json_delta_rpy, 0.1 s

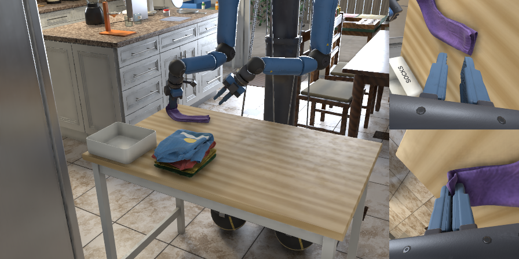R 349 -390 823, -26 -32 -91, 57 71 -41, 6. L 359 -140 888, 20 -68 -71, -20 68 -71, 22. Base. Camera 1888 572 1505, -80 -44 -41, -47 88 -3

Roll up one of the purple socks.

{"right": {"position": {"x": 1.6, "y": 2.1, "z": 1.0}, "rotation": {"roll": -2.2, "pitch": 1.5, "yaw": 0.0}, "grip": 0.08}}
